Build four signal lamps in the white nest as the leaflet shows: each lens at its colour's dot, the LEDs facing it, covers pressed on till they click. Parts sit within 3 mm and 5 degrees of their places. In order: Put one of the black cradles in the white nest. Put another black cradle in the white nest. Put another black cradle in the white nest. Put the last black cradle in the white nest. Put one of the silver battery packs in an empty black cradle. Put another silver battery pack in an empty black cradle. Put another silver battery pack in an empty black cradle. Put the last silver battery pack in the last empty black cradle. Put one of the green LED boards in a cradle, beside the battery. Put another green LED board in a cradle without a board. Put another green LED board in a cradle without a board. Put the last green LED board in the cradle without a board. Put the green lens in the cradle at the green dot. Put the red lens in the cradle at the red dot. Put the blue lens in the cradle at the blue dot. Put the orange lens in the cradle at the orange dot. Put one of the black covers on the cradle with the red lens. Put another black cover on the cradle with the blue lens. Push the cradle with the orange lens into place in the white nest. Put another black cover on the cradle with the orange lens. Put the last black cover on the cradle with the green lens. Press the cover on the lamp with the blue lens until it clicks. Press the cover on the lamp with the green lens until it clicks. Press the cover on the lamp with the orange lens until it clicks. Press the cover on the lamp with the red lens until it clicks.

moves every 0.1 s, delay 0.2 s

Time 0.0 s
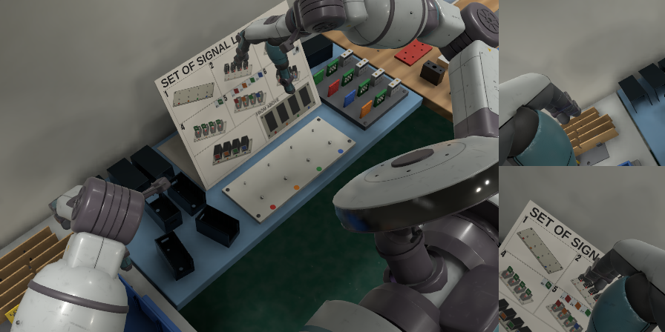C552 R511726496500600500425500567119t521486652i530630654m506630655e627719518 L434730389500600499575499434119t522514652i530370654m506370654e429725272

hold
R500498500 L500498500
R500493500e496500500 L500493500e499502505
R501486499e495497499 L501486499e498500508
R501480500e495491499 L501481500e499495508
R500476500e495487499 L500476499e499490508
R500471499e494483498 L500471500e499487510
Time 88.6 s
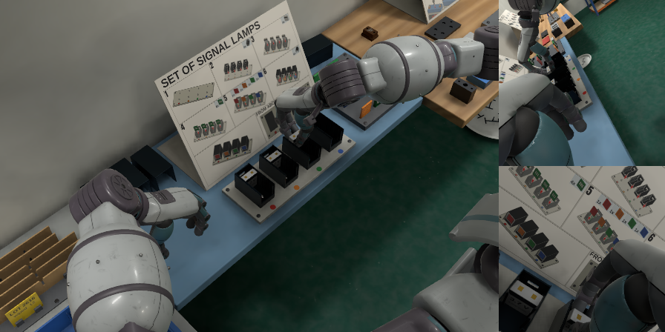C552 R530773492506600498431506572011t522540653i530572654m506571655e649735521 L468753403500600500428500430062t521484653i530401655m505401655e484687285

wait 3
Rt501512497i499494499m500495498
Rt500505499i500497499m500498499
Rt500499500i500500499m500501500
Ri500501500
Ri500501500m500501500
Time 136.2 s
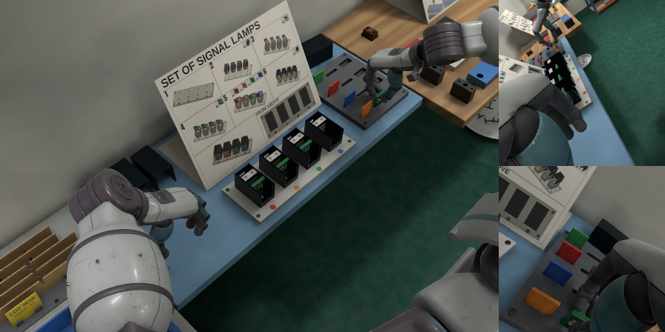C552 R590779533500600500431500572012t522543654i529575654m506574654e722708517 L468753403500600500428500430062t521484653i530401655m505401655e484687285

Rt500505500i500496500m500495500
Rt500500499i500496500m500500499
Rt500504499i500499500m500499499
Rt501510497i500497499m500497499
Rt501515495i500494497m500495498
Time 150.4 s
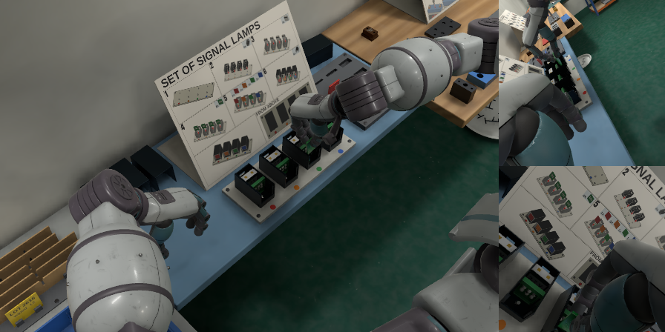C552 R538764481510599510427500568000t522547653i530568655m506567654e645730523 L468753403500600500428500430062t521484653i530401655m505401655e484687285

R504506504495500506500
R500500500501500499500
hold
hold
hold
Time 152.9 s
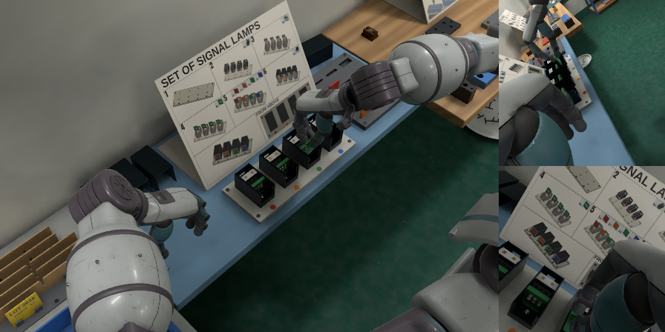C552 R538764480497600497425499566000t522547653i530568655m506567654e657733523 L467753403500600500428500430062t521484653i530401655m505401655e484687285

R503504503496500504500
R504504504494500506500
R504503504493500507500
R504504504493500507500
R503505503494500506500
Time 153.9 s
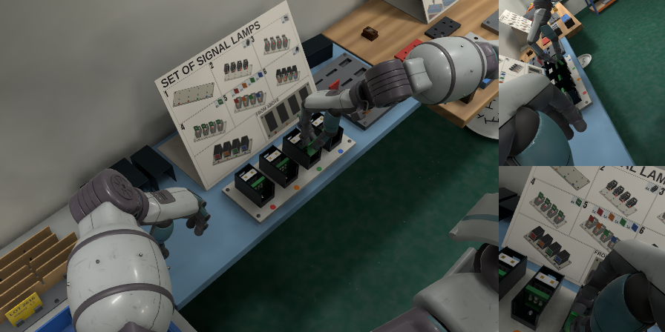C552 R540768482483597485425498566000t522547653i530568654m506567654e672736522 L468753403500600500428500430062t521484653i530401655m505401655e484687285

R500505500
R500505500
R500505500
R500505500e502499500
R500505500e502499500
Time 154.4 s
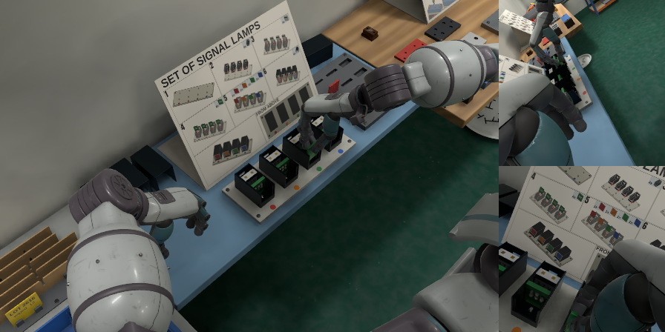C552 R540771482484597485425498566000t522547653i530568654m506567654e673738521 L468753403500600500428500430062t521484653i530401655m505401655e484687285

Re502500500
hold
R500500500500500500500
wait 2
L500499500
hold
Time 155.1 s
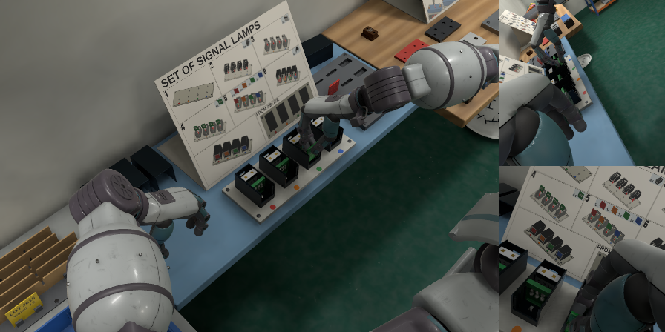C552 R540772482483597485425497566000t522547653i530568654m506566654e674738521 L468753403500600500428500430062t521484653i530401655m505401655e484687285

hold
Rt499507498i500496499m500498499
Rt500501500i500500501m500499500
Rt500499500i500501500m500501500
hold
Rt500500499i500501499m500501499
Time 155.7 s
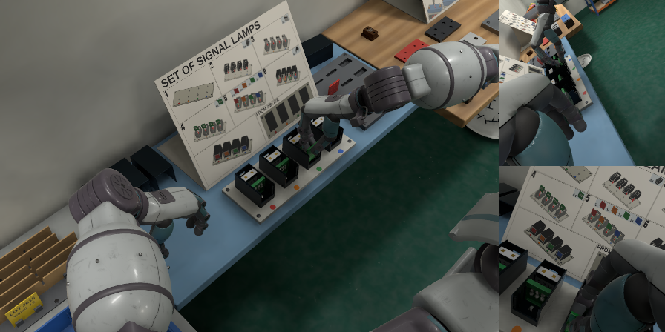C552 R540772482483597485425497566001t522546653i530568655m506567654e674738521 L468753403500600500428500430062t521484653i530401655m505401655e484687285

Rt500499500i500502500m500502500
Rt500496500i500505500m500504500
Ri500505500
Rt500498500i500505500
Rt500501500i500501500
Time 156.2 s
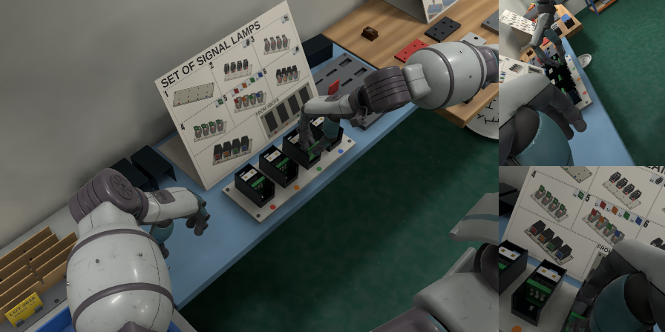C552 R540772482483597485425497566006t522543653i530571654m506570654e674738521 L468753403500600500428500430062t521484653i530401655m505401655e484687285

R501494504t500498500i500502500m500506500
R503484510501501499500t500497500i500503500m500508500
R507479523502501498500t499497500
R511483537503501497500m500502501
R514490548503502496500e522477508
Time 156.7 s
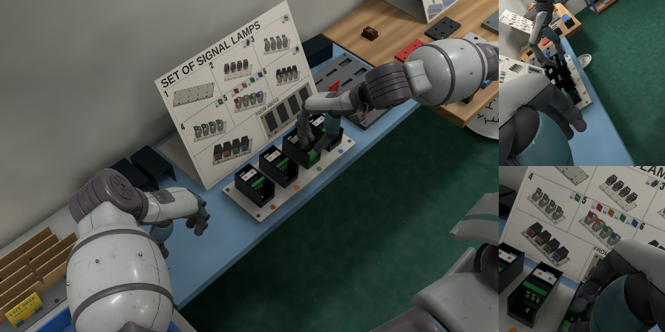C552 R541768485484598486426497567017t522539653i530577654m506578654e675734522 L468753403500600500428500430062t521484653i530401655m505401655e484687285

R515496551503502496500m500499500e523477507
R516498551503502496500
R516500551504502496500
R515499552504502496500
R515501551504502496500
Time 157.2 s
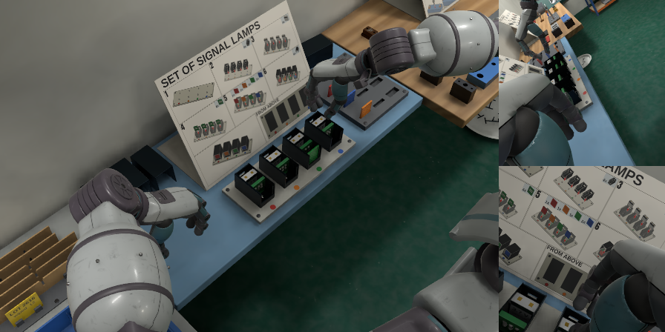C552 R549764511491599492428499569019t521539653i530577654m506578654e686724525 L468753403500600500428500430062t521484653i530401655m505401655e484687285

R515503550504502496500e514486502
R515506548503502496500
R512510540503501496500
R508515526502501497500
R504514513502501499500
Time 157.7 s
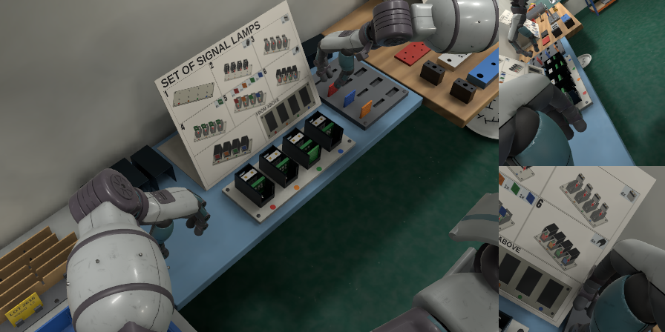C552 R557765535497600497430500571019t521539653i530577654m506578654e692718526 L468753403500600500428500430062t521484653i530401655m505401655e484687285

hold
hold
hold
hold
R501509500
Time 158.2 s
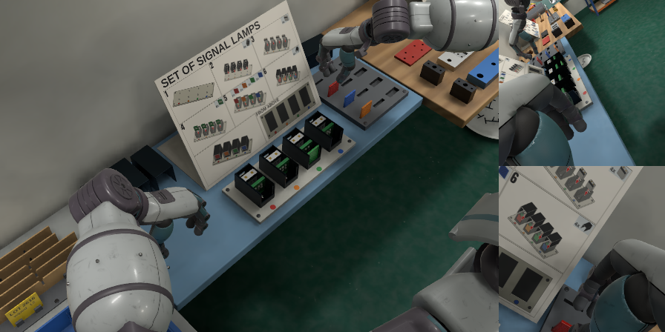C552 R559770543500600500430500572019t521539653i530578654m506578654e694719525 L468753403500600500428500430062t521484653i530401655m505401655e484687285

R501518500500501499500
R501521500
R500518500
R500511500
hold
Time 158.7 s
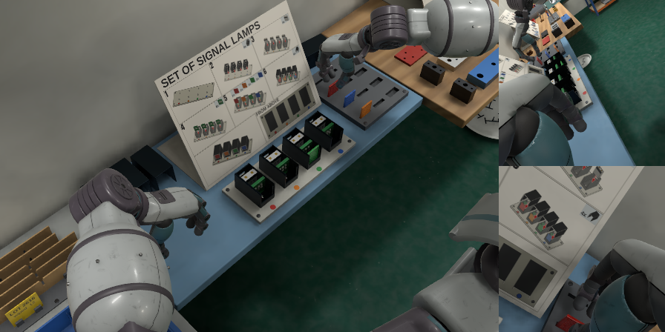C552 R560776543501600500431500572019t521539653i530578654m506578654e693721525 L468753403500600500428500430062t521484653i530401655m505401655e484687285

hold
Rt500502500m500499500
Rt500505500i500496500m500495500
hold
Rt500505500i500496500m500495500
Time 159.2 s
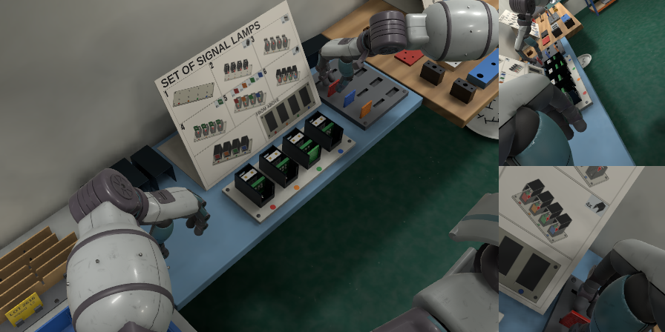C552 R560779543501600500431500572017t521540653i530577654m506577654e693722524 L468753403500600500428500430062t521484653i530401655m505401655e484687285

Rt500504500i500496500m500495500
Rt500504500i500496500m500495500
Rt500504500i500496500m500495500
Rt499500500i500496500m500499500
Rt500499500i500495500m500501500
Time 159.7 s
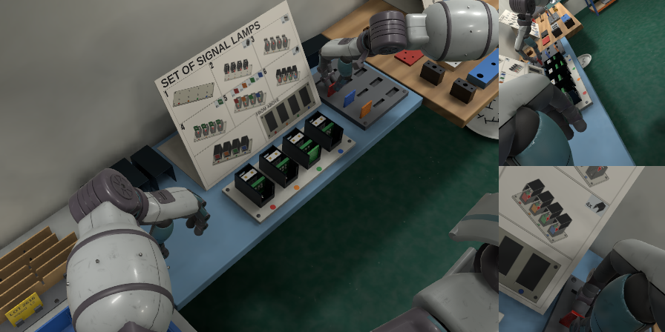C552 R560779543501600500431500572003t522546654i530570655m506569655e693722524 L468753403500600500428500430062t521484653i530401655m505401655e484687285

Rt500506498i500498499m500498499
Rt501513496i500496498m500495498
Rt502517495i500494497m501494498
R500498500i500492497
R500487500
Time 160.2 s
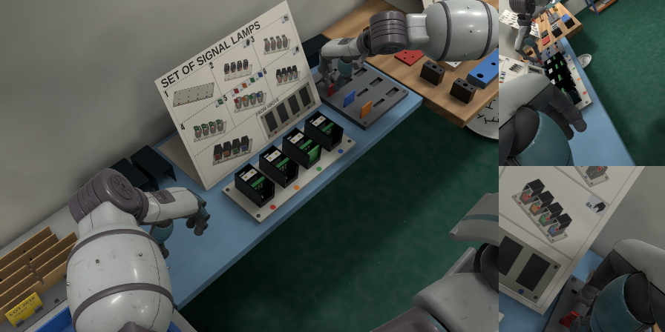C552 R560779543501600500431500572001t521548653i530569654m505568655e693722524 L468753403500600500428500430062t521484653i530401655m505401655e484687285

R499473499t501513495m500494497e500487504
R498460497
R496455493
R488466479500500499500
R480478465501500498500
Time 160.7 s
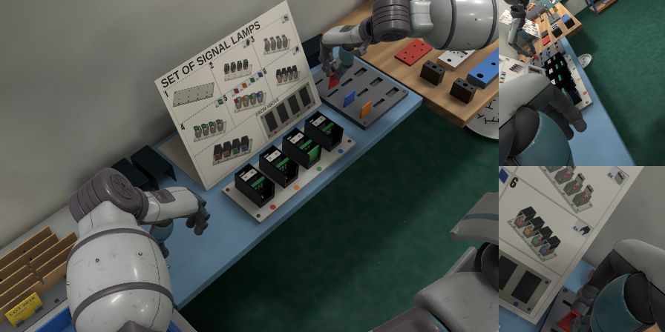C552 R559766542500600500431500572000t522548653i530569654m506568655e693718526 L468753403500600500428500430062t521484653i530401655m505401655e484686285

R475490456502500497500e462506505
R473496454502500497500e459507504
R473499453502499497500e456510502
R474500453502499497500e454512499
R475500454502500498500e453511497
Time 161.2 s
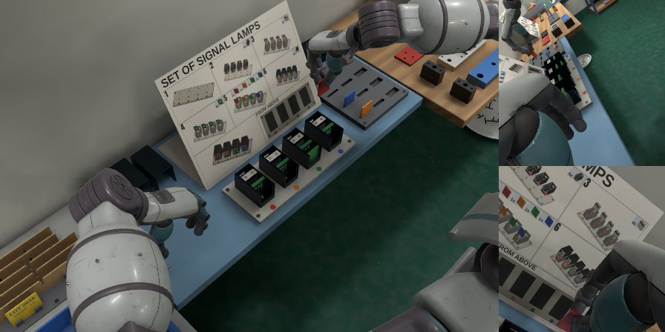C552 R547758519504600503431500572000t522548653i530569654m506568655e673720528 L467753403500600500428500430062t521484653i530401655m505401655e484687285

R474500454502500498500e451510495
R474500453502500498500e449510493
R474500453502500498500e448508490
R474500454502500497500e448507488
R474500454502500497500e447506485
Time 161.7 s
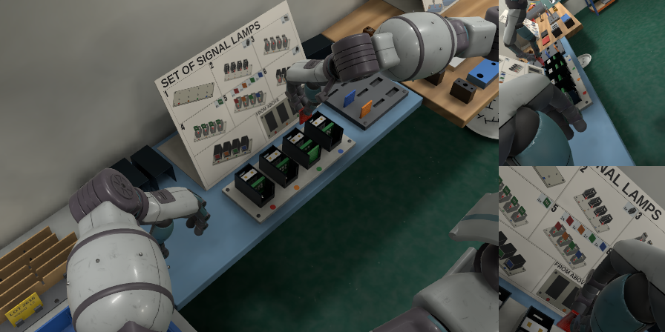C552 R533758495507600507431500572000t522548653i530569654m506568655e647726525 L468753403500600500428500430062t521484653i530401655m505401655e484687285

R475500454502499498500e448506483
R475500454502499498500e449505481
R474500454502500498500e448501479
R474500454502500498500e448483483
R476502456502500498500e450465488
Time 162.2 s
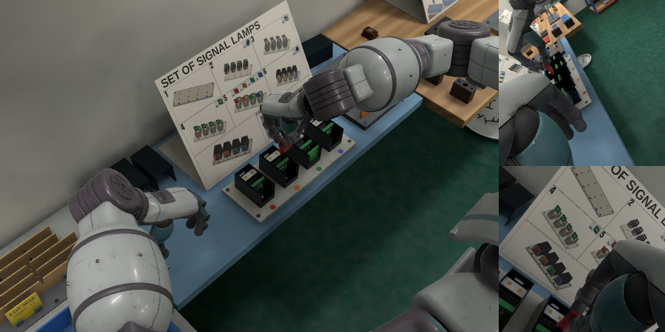C552 R521758473511599510431500572000t522548653i530569654m506568655e625728518 L468753403500600500428500430062t521484653i530401655m505401655e484687285

R478503460502500498500e454457490
R483507469e465465490
R489508480500500499500e478476493
R495506491e490488497
hold
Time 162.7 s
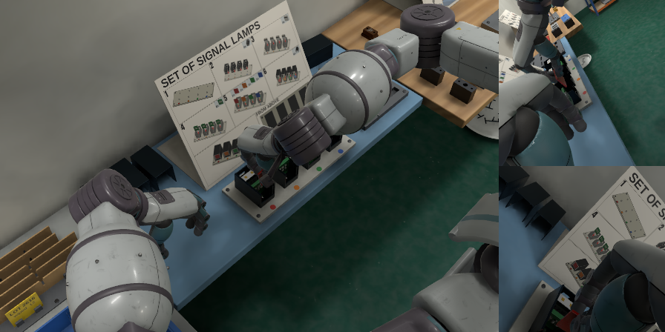C552 R509760453514598514431500572000t522548653i530569654m506568655e600713510 L467753403500600500428500430062t521484653i530401655m505401655e484687285

hold
hold
hold
R501501500501498501500
R502502501502497502500
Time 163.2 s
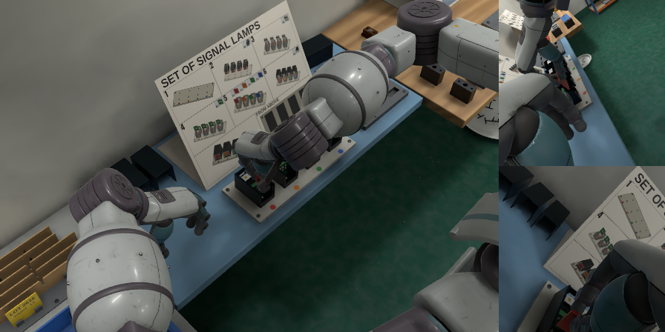C552 R509761452514598513431501572000t522548653i530569654m506568655e597710510 L468753403500600500428500430062t521484653i530401655m505401655e484687285

R502503501502497502500
R501503501501498502500
R501504500501498501500
R500505500
R499504499500500500500
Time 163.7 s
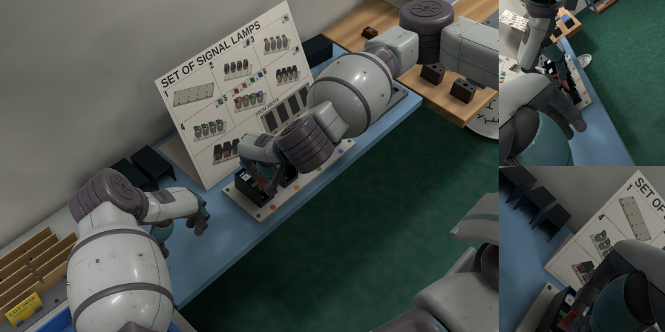C552 R509762452511598516428497569000t522548653i530569654m506568655e599710511 L468753403500600500428500430062t521484653i530401655m505401655e484687285

R498503498
R499503499
R501504500499500501500t502512496i499491496
R502504502498500503500
R503503503496500504500
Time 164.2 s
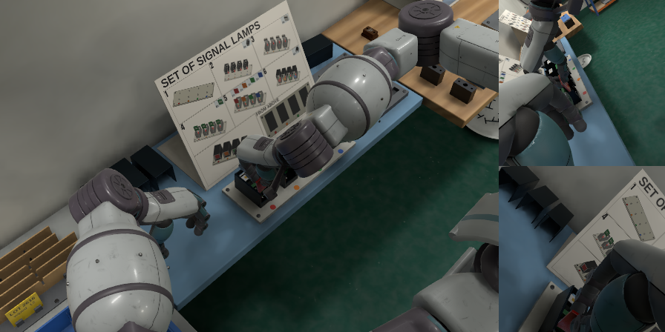C552 R509764452511598516427497569000t522548653i530569654m506568654e599711510 L468753403500600500428500430062t521484653i530401655m505401655e484687285

R504502504494500506500
R504503505493500507500
R504504504493500507500
R504505503495500505500e518506508
R502505502497500503500e511503505
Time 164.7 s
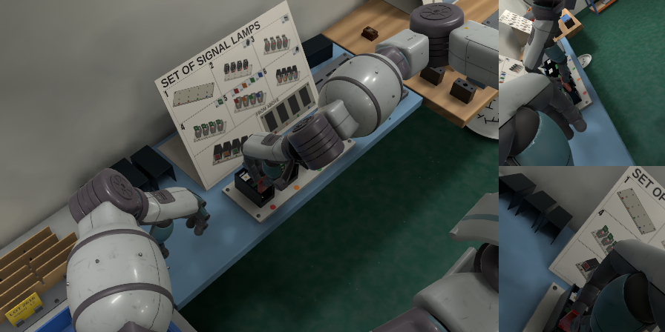C552 R510766453500600506428496569000t522548653i529569654m506568654e609717515 L468753403500600500428500430062t521484653i530401655m505401655e484687285

R500506501e505503502
R500507500
R500506500
R500505500
R500505501
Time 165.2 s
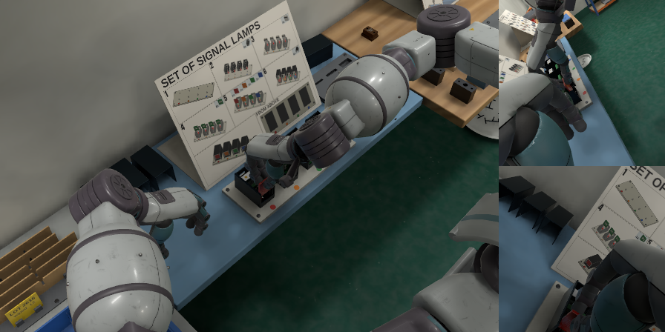C552 R511769453498600503428496569000t522548653i529569654m506568654e612718516 L467753403500600500428500430062t521484653i530401655m505401655e484687285

R500505500
R500505500
R500505500
R500505500
R500506500
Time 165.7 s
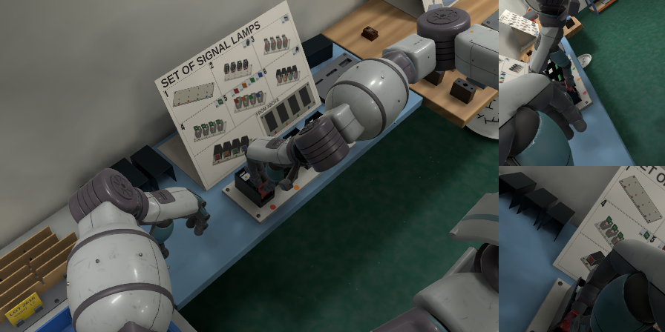C552 R511772454498600503428496569000t522548653i529569654m506568654e612720516 L468753403500600500428500430062t521484653i530401655m505401655e484687285

R500505500
R500504500
hold
hold
Rt501510497i500493498m500496498
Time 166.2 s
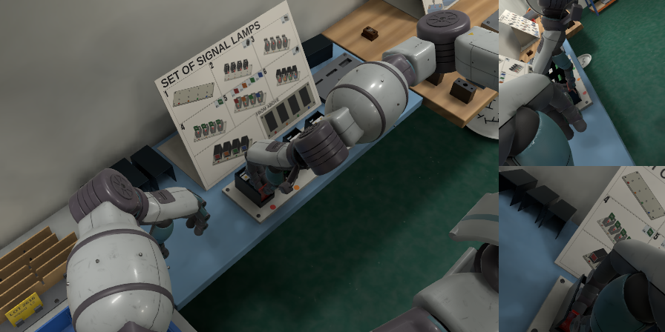C552 R511774453497600503428496569000t522548653i529569654m506568654e613721515 L468753403500600500428500430062t521484653i530401655m505401655e484687285

Rt500504499i500497499m500498499
Rt500499500i500500499m500501500
Ri500501500
Ri500501500
Rt500500499i500501500m500502500
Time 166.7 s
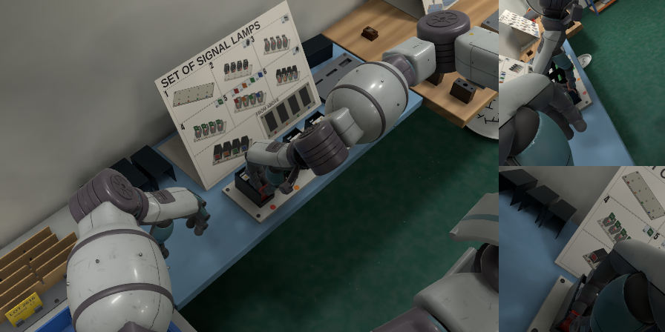C552 R511774453497600504428496569002t522546653i530570654m506568654e613721515 L468753403500600500428500430062t521484653i530401655m505401655e484687285

Rt500498500i500503500m500504500
Rt500497500i500504500m500506501
Rt500497500m500506501
R499500501t500499500
R499499501t500499500i500503501m500506502
R501489504t500496500i500507501m500511502e502491504
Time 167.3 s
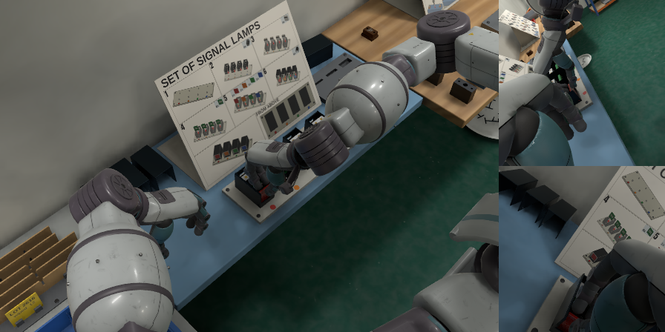C552 R511774453497600504428496569008t522543653i530573654m506571653e613721515 L468753403500600500428500430062t521484653i530401655m505401655e484687285

R505478509i500509501m500511502e506485508
R515476522i500504500m500505500e521484516
R526483534499501500500t500498500i500499500m500498499e538486522
R532490543i500497500e549489523
R532495545499500499500m500497500e553490521
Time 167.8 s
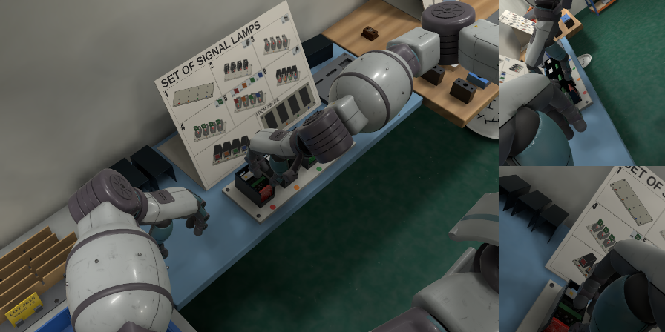C552 R514767458497600504428495569021t522539653i530580655m506582655e617716519 L467753403500600500428500430062t521484653i530401655m505401655e484687285

R532499545499500499500e555491518
R532499545499501499500e555490515
R532500544e555491512
R532500544e555490509
R533500545e555489506
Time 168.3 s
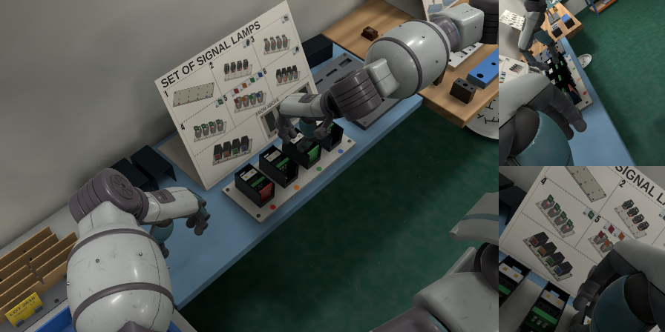C552 R533764483498600502429497570019t521538653i530578655m506578654e651710530 L467753403500600500428500430062t521484653i530401655m505401655e484687285

R533500545499501499500e556489504
R532501545e553488501
R532500545e551488498
R533501544499501500500e551488496
R532501544
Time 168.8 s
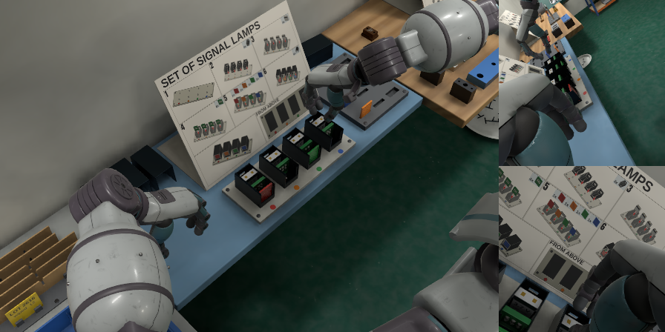C552 R550764507499600501429499571019t521538653i530578655m506578654e679704532 L468753403500600500428500430062t521484653i530401655m505401655e484687285

R531504543
R529507540500501499500
R522512530
R513515519e515498496
R505511508500500500500
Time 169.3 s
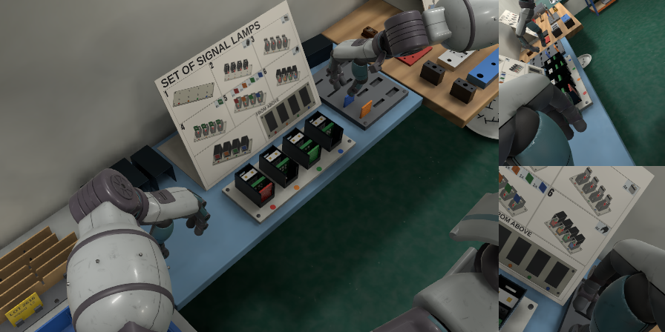C552 R566766528500600500430500572019t521538653i530578655m506578654e698700529 L468753403500600500428500430062t521484653i530401655m505401655e484687285

R501504503
hold
hold
R501508499
R501517499500501500500
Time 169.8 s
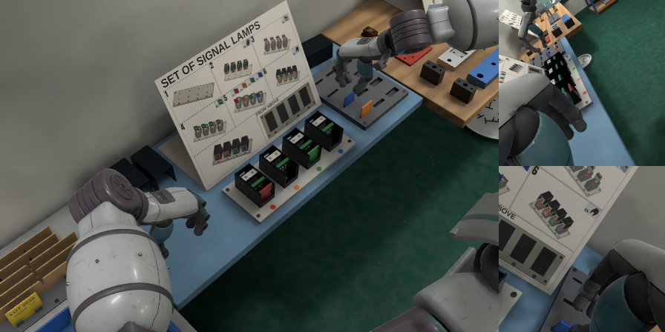C552 R569770533500600500430500572019t521538653i530578655m506578654e702700528 L467753403500600500428500430062t521484653i530401655m505401655e484687285

R500521499
R499517499
R500510499
hold
R500500500
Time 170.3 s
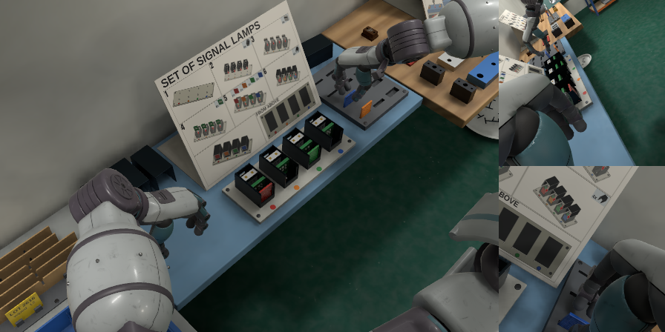C552 R569777532500600500431500572019t521538653i530578655m506578654e701703527 L468753403500600500428500430062t521484653i530401655m505401655e484687285

Ri500499500m500498500
Rt500503500i500495500m500495500
Rm500495500
Rt500504500i500495500m500495500
Rt500503500i500495500m500495500
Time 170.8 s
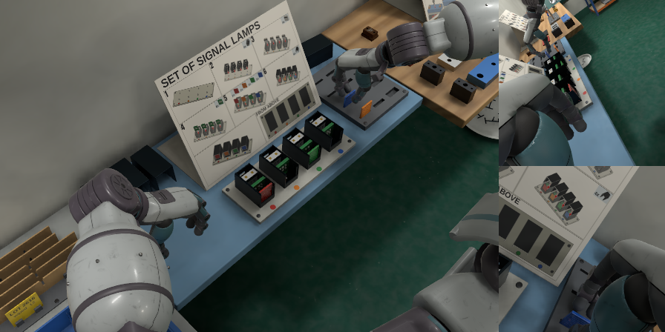C552 R569778532500600500431500572016t522539653i530576655m506576655e701704527 L468753403500600500428500430062t521484653i530401655m505401655e484687285

Rt500503500i500495500m500495500
Rt500503500i500495500m500495500
Rt500503501i500495500m500495500
Rt499500500i500499500m500499500
Rt500505498i500497498m500499498
